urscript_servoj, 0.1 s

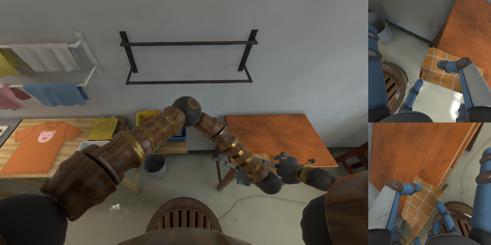R joints 106 90 -143 128 17 -31 -98, 381 -525 35, 48 1 -88, -83 33 -45, 60, tips 0 -40 179, 146 0 158, 0 39 179, -146 0 158. L joints -30 75 -116 90 -130 85 115, 375 -325 35, 50 1 -87, 82 -33 47, 59, tips 0 39 179, 145 0 158, 0 -40 179, -146 0 158. Torso joints 405. Base. Head 0 54. Camera 106 -7 859, 58 0 -82, 0 -100 0
servoj([1.8479, 1.5677, -2.5039, 2.2271, 0.2979, -0.5370, -1.7181]) # right
rq_move(177) # right
set_thumb([0.000, -0.040, 0.179]) # right
set_index([0.146, 0.000, 0.158]) # right
set_middle([0.000, 0.039, 0.179]) # right
set_ring([-0.146, 0.000, 0.158]) # right
servoj([-0.5318, 1.3055, -2.0267, 1.5747, -2.2686, 1.4844, 2.0035]) # left
rq_move(177) # left
set_thumb([0.000, 0.039, 0.179]) # left
set_index([0.145, 0.000, 0.158]) # left
set_middle([0.000, -0.040, 0.179]) # left
set_ring([-0.146, 0.000, 0.158]) # left
set_torso([0.405])
set_base([0.000, 0.000, 0.0000])
set_head([-0.0017, 0.9512])

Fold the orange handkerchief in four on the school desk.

servoj([1.7818, 1.6580, -2.4874, 2.2799, 0.3879, -0.5702, -1.6881]) # right
set_middle([0.000, 0.040, 0.179]) # right
set_ring([-0.145, 0.000, 0.158]) # right
servoj([-0.4999, 1.3391, -2.0030, 1.6514, -2.2472, 1.5180, 2.0154]) # left
set_thumb([0.000, 0.040, 0.179]) # left
set_index([0.146, 0.000, 0.158]) # left
